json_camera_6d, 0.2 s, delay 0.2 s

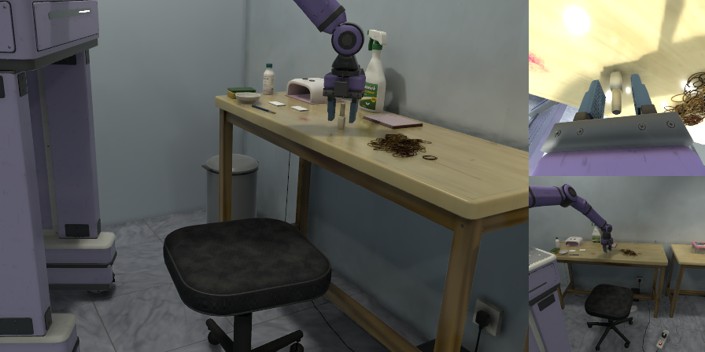R 195 -151 1325, -3 95 32, 95 13 -30, 42. Camera 952, 4 -95 -32
{"arm": {"position": [0.195, -0.151, 1.325], "rotation": [0.325, -0.294, 0.899, 0.945, 0.134, -0.298], "gripper": 0.042}}

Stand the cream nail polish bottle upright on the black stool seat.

{"arm": {"position": [0.195, -0.148, 1.327], "rotation": [0.326, -0.302, 0.896, 0.945, 0.132, -0.299], "gripper": 0.012}}
